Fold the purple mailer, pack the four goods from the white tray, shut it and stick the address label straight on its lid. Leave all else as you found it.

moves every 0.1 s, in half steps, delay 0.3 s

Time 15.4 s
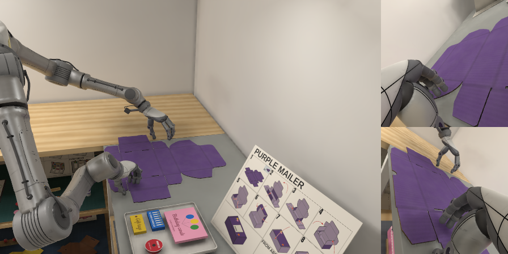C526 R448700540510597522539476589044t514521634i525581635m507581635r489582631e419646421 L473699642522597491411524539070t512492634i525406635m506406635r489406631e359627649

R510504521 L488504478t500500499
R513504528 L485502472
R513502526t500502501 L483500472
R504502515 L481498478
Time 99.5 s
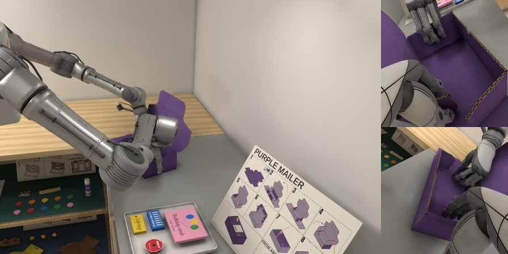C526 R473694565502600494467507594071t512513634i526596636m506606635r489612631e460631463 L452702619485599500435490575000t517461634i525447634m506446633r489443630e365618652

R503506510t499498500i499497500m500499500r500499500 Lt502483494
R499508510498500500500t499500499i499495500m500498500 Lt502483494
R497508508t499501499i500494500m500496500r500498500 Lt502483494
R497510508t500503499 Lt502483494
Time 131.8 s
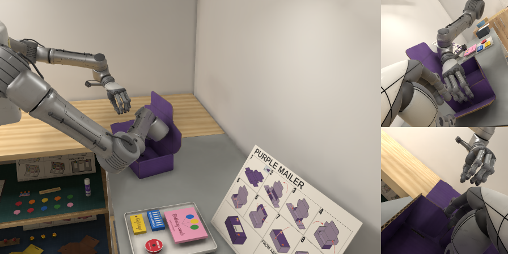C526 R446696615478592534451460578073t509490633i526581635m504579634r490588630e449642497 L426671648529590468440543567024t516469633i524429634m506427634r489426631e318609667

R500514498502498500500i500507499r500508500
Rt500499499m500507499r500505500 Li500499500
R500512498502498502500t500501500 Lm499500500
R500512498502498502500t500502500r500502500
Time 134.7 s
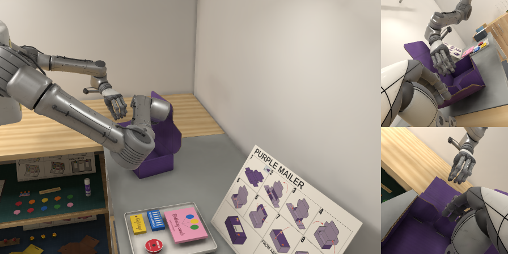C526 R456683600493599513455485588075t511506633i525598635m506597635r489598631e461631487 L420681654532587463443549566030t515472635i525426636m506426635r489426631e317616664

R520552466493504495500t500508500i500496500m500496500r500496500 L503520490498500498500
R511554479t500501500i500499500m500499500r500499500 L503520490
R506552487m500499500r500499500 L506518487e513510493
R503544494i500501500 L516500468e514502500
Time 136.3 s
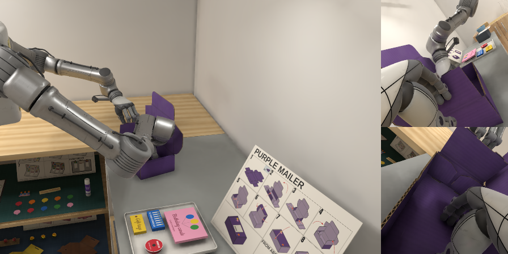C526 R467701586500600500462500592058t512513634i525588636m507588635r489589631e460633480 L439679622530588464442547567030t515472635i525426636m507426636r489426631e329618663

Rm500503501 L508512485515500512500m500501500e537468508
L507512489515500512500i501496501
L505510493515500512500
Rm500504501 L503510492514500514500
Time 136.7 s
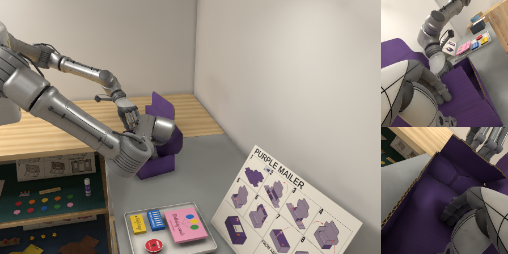C526 R467701586500600500462500592059t512513634i525588636m507588635r489589631e460633480 L442680618523593473439535571029t515472635i524429635m507425636r489426631e335613665

Rt500499500 L503512494514500514500
L502512496515500512500
L502512496517500512500
Ri500501500 L503516494517504512500
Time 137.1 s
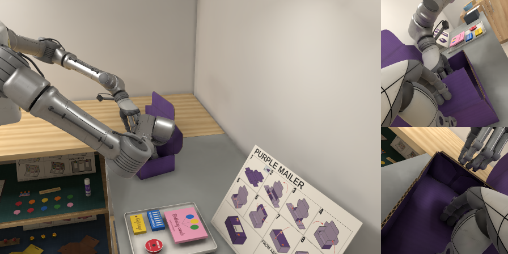C526 R467701586500600500462500592059t512513634i525588636m507588635r489589631e460633480 L442682617516597481437525574030t515472635i525427635m507426636r489426631e342607666

L505522493515508512500e541494491
Rt500499500 L505526493513510512500
L505530495513512512500i500501500
Rm500504501 L502536496513512512500
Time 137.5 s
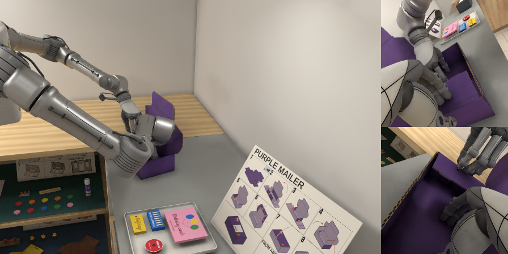C526 R467701586500600500462500592059t512513634i525589636m507588635r489589631e460633480 L443684616508599491436512576031t515472635i525425636m507426635r489426631e348604666

L502546498513512510500m500497502
L497552506513510510500
Rt500498500 L495550509513506510500
Rm500504501 L495532509i500501499m500501500
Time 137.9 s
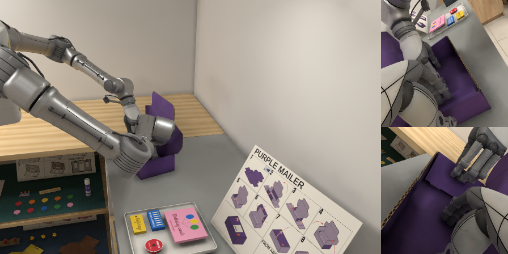C526 R467701585500600501462500592059t513514634i525589635m507589635r489589631e460633480 L444690615500600500443499582031t515472635i525426636m507425635r489426631e356604664

Lm500502500r499501500
L493510507i499503499m500503500
Li499504500m499504500
Rt499497500 Lt500497500i499501500m500502500
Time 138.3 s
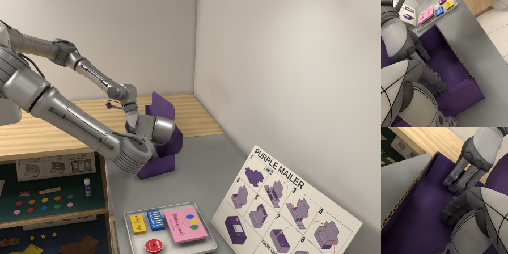C526 R467701585500600501462499592059t513514634i525589635m507589635r489589631e460634480 L444697616496600507447492584033t515472635i525424636m507423636r489424632e360607660

L495508509496500500500t501494500i499500500r500501500
Rm500503501 L497508512493502495500i500499500
Rt499496500 L499510512487504492500t501495500
Ri500499499 L501508510485504492500t501495500i500501500
L501508510483504492500t501495500i500501500
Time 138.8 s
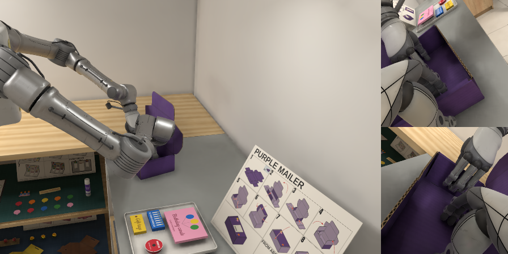C526 R467701585500600501461499592059t513514634i525589635m507589635r489589631e460634480 L444697616497600506447494584030t515470635i524424636m507423636r488424632e360607661

L503506510481504490500t501495500m500502499
Rt499497501i500500501 L503504510481504490500t501496500
L503502508483504492500t500494498i500505499m499504499r500502499
L503502506487502492500t502480492i499514497m499509498r500505499
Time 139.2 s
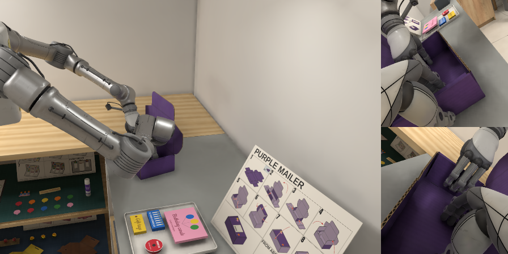C526 R467701586500600501462499592059t512513633i525588635m506588635r489589631e460634480 L444698616503600495450506586025t516463635i525422636m507423636r488424632e357611660

L505500505489502493500t504468485i498522494m499513496r500506498
Lt504465482i498523493m500513496r500506498e503506494
Lt504465482m500513496r500506498
Ri501501500 Lt504466482
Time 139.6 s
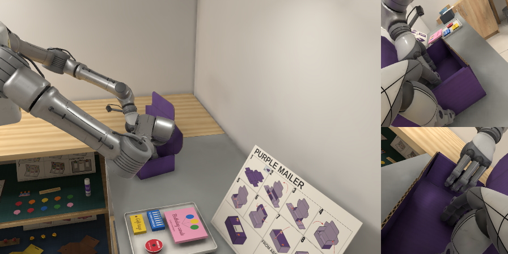C526 R467701586500600500462500592059t512513634i525588635m506589635r489589631e460633480 L445699617509598483453519586021t517461634i525423636m507423636r488424631e354617659

Lt504467482m499510496
Ri501502500 Lt503467483i497517494m499508497r500503500
L504496497t503468483m499506498
Lt503468483r500503500
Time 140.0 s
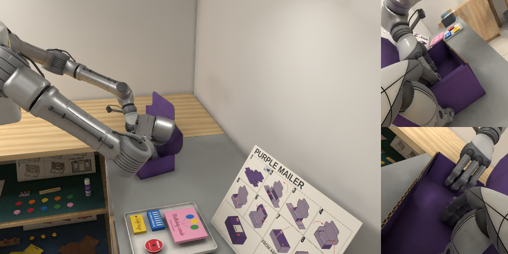C526 R467701586500600500462500592059t512513634i524588635m506589635r489589631e460633480 L445699618510598480454522586013t517458633i526429635m507428635r488428630e354617658

Rm500504502 Lt503468483i498515495
Rt500498500 Lt503468483r500503499
Lt503468483r500503499
Ri500502500 L504496497496498498500t503468483
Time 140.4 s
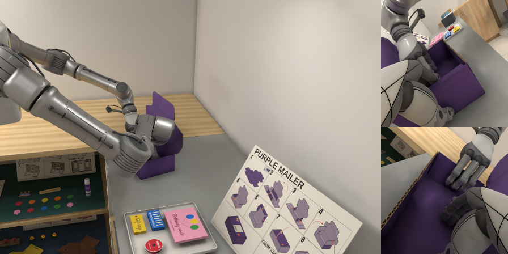C526 R467701586500600500462500592059t512513634i525588635m506589635r489589631e460633480 L445699618510598480454522586010t517457633i524430634m506430634r488430630e354617658

Rm501505501 L504496497493498495500t502468483
L502496496491500495500t503467483i498516495m500507498
L502496498489500495500t502467483m500506498
Rt500499500 L504494497487498494500t502468483m500506498r500503500
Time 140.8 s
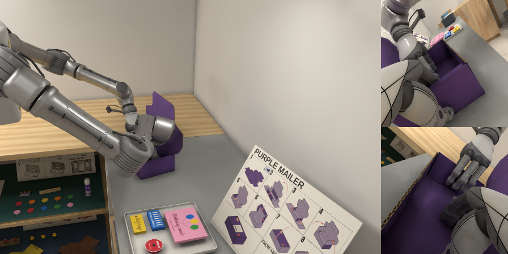C526 R467701586500600501462500592060t512512634i525589635m506588635r489589631e460633480 L445699618511597480454523586010t517457633i524431634m506431634r488431630e353618658

Rm501506502 L505494495489498495500t502469483i499514495
Ri499500501 L505492495493500495500t501469484m500505499r500503500
Rt500501500 Lt501469484r500504499
Lt501469483
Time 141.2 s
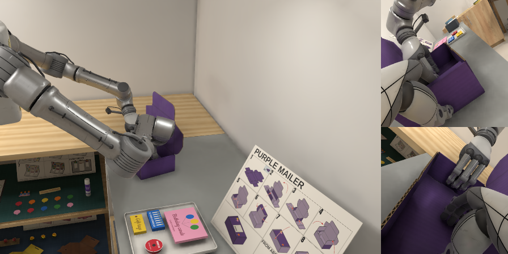C526 R467701586500600500462500592061t512512634i525589635m506588635r489589631e460633480 L445700618514595473455530584004t518454632i524433634m506433633r488432630e352621657

Ri499500500 Lt501469483r500504499
Lt501469483
Rm501506501 L505492493502500500500t500469483
Rt500502500 L505494493508500503500t500469483r500504499
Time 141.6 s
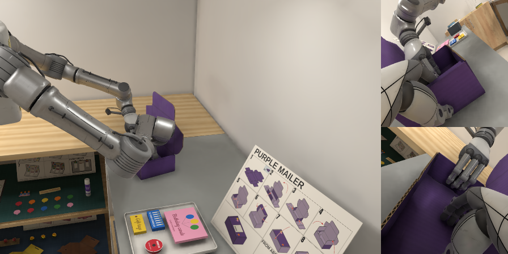C526 R467701586500600501462499592061t512512634i525589636m507589636r489589631e460633479 L445700618515594471456533583004t518454632i524433634m507433634r488433631e351622656

L505494491511498505500t500469483
L505494491513498506500t500469484
Ri500499499 L505496491513500508500t500469483r500504499
Rt500502500 L505498493513500508500t500469483e526476505
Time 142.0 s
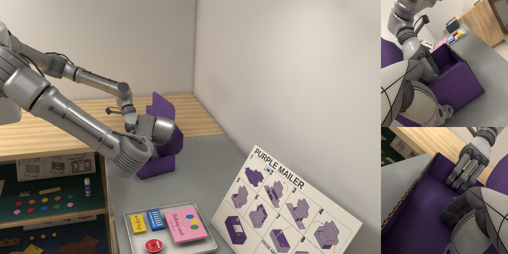C526 R467701586500600501462499592061t512512634i525589636m507589635r489589631e460633479 L445700618514596474455529585004t518454632i524433634m507433634r488433631e352621657

Rt500503500 L505500493511500507500t499469483
L505500493511500505500t499469483r501504499
R497514496498500502500i500500501 L505504493509500505500t499469483
Rm500505502 L505506493507500505500t499469483
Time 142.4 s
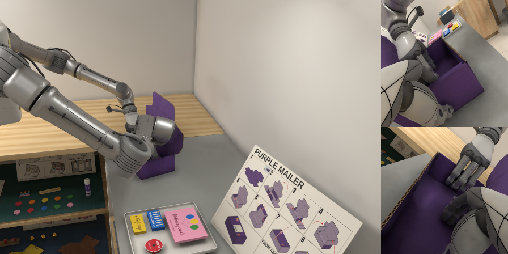C526 R467701586500600501462500592060t512512634i525589635m507589635r489589631e460633479 L445700618509598483454519587004t518454632i524434634m507433634r488433631e354616659

L503510492506500503500t499469483r500504499
L503512492506500503500t498469483
L503514492506498503500t498469484i499513496
L503516492505498505500t504469483i498515495m499506497
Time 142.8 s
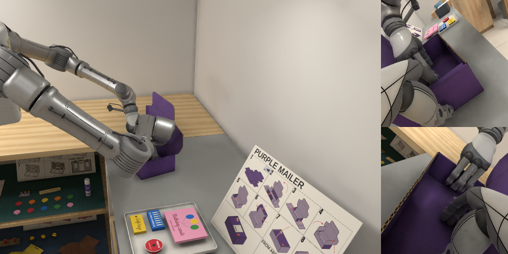C526 R467701585500600501462499592060t512513634i525588635m507589635r489589631e460633480 L445700618505599490454511588004t518454632i524434633m507434634r489434630e357613659

Rt500503500i501501500 L503518492505500505500t504469483
L503522492505500505500t504469483
Lt504469483
Lt504469483m500505498
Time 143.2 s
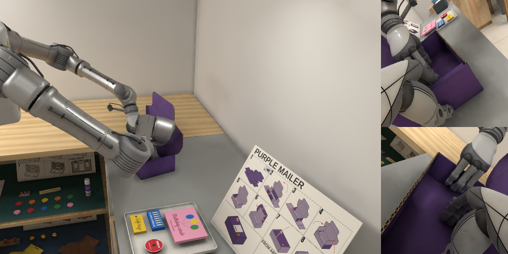C526 R467701585500600501462499592060t512513634i524588636m506589635r489589631e460633480 L445700618503600494453506588003t518454632i524434634m506434633r489434630e359612659

Rm500504501 Lt504469483
Lt504469483
Ri500501500 Lt503470484i499514495
R497498496498502502500t500499500i500505500m501509501r500504500 Lt501485494i500507498m500503499r500502500
R499470494498504502500t500498500i500506500 L503518494t500501500i499500500m500501500r500500501
R501432492498506500500t499496500m501508501 L503510494502498502500i500499500m500499500r500499500
R503404490500510500500i500501500m500498499 L501490494504494502500
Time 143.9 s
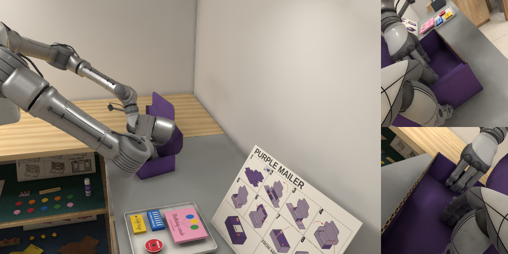C526 R467701585500600501462499592060t512513634i525588635m506589635r489589631e460633480 L445700618502600496453504588003t518453632i524434634m506434633r489434630e360611659

R502394486500512500500i500499500m499495499 L497470494506492501500t500499499i500498500m500498500r500498499
R500394480500512500500 L495460495506492501500t500500499i500498500m500498500r500498500
R508408463500516500500 L494446497504492500500t499505500i500494501m500494501r500494500e498462516
R522430438500522500500m500499500 L494430497502492500500t498513501i500493501m500493501e496452520
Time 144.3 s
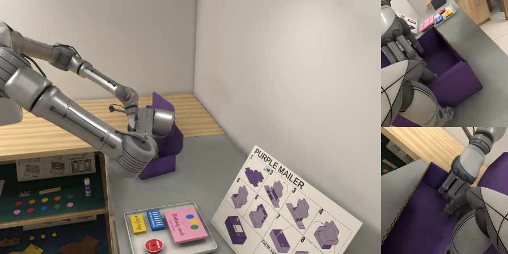C526 R468690584500600500466500594069t512510634i525594635m507598636r489593631e463630475 L446701618501600497452503588007t518456633i524433634m506433633r489433631e360611659

R530454417500526502500 L490414497500492500500t498513501i501494501m500494501r500496500e489446523
R534470405500528502500 L486404498498492500500t498509501m500497501
R536480402498530500500 L476408515498490500500t499504501i501499501m500500501r500500501
R534482403498528500500 L461424538500488502500i500501501m500501501
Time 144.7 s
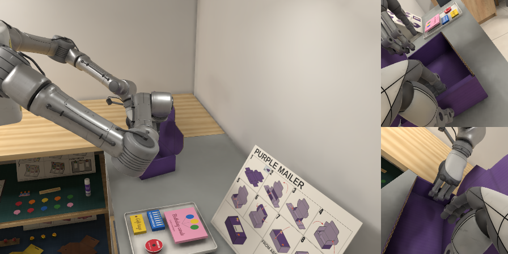C526 R470671577501600500478500598067t512510634i525593635m506593635r489593631e466624465 L445690617500600500447500585018t517461633i524427635m506427634r489428631e358602663

R530484415500524500500 L448446560500486502500i500502500m500502500
R524488432500520500500 L443466576500484500500t500501500i500503500m500503500
R515492458498514500500 L440476581498484500500
R506496481 L440480581500484502500e432464514
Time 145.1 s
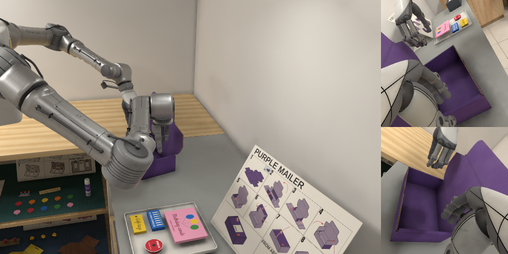C526 R476666559500600500496500600067t512510634i525593635m506593635r489593631e463620446 L442674619501600500442500581030t515471634i525424635m506424635r489426631e350591669

L440480581500484502500e434462510
L442478580500484500500
L448480568500488500500
L457484555500490502500
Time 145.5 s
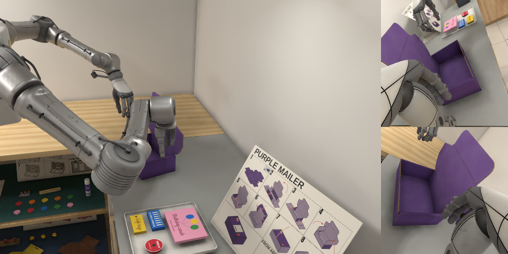C526 R481664547500600500509500600067t512510634i525593635m506593635r489593631e460617436 L429666637500600500432500573028t515472634i525427636m506428635r489427632e333583673

L474490535
L488496515500496500500
hold
hold
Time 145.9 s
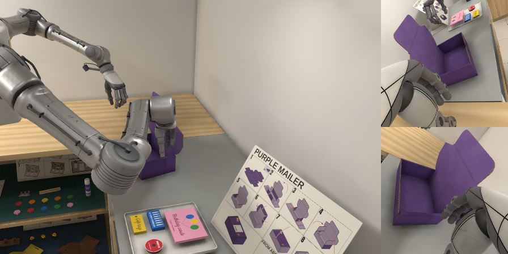C526 R481664547500600500509500600067t512510634i525593635m506593635r489593631e460617436 L419662650500600500426500567028t515472634i525427636m506428635r489427632e321577674

hold
hold
hold
R498500500 L498500500
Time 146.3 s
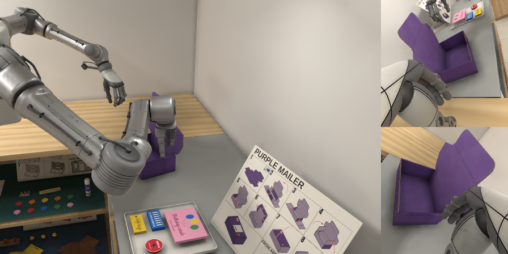C526 R481664547500600500509500600067t512510634i525593635m506593635r489593631e461617437 L417662654500600500424500565028t515472634i525427636m506428635r489427632e319576674

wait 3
B499499498
B491496489
B481492476
B475490469
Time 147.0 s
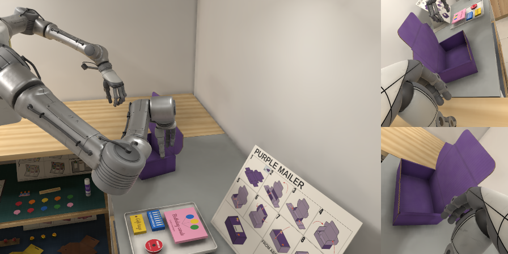C526 R481664547500600500509500600067t512510634i525593635m506593635r489593631e460617437 L417662654500600500424500565028t515472634i525427636m506428635r489427632e319576674

R493496487502500500500 L493490487502500500500 B480492476
R497498496
hold
R508504517
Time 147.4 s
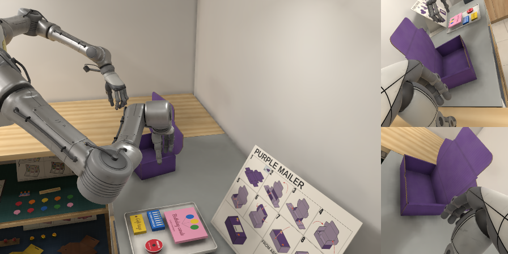C526 R479665538500600499513501599067t512510634i525593635m506593635r489593631e452617424 L420663647500600499427501568028t515472634i525427636m506428635r489427632e323576670

hold
hold
hold
hold
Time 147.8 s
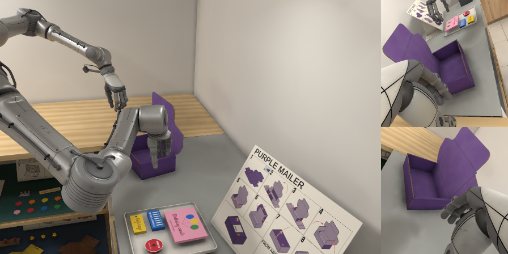C526 R477665530499600500516500599067t512510634i525593635m506593635r489593631e449617421 L421662641500600500429500570028t515472634i525427636m506428635r489427632e326577668

hold
hold
hold
hold
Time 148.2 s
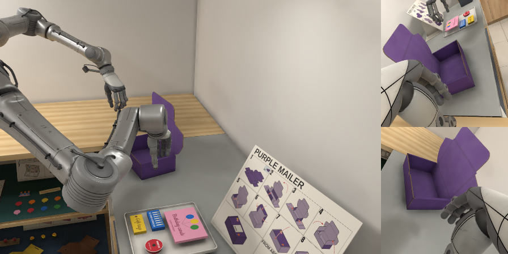C526 R477664529500600500516500599067t512510634i525593635m506593635r489593631e449617420 L420661640500600500429500570028t515472634i525427636m506428635r489427632e325576668

Rt499495501i500507499m500503500
Rt497480499i500523494m500516497r500508499
Rt495466492i500539484m500528491r500525494
Rt495462483i500537481m500541480r500537486
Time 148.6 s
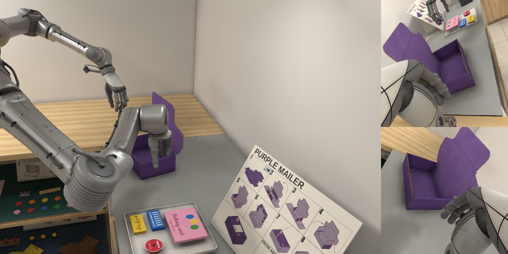C526 R477664530500600500516500599067t512510634i525593635m506593635r489593631e449617420 L421662640500600500429500570028t515472634i525427636m506428635r489427632e325576668

Rt497471483m500530484r500535483
Ri500513490
Rt499489491m500509493r500511492
Rt500497496r500508494
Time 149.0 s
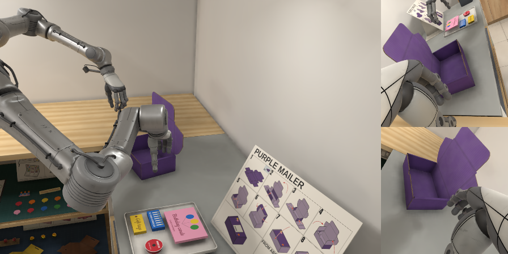C526 R477664529500600500516500599103t507477627i525630622m506621626r489617625e449617420 L421662640500600500429500570028t515472634i525427636m506428635r489427632e325576668

Rt500498498r500505495
Ri500499501m500500501r500501500
R503500490500506500500t500501500i500495504m500496504r500494505
R509502477500516500500t501505503i500492508m500492508r500491509
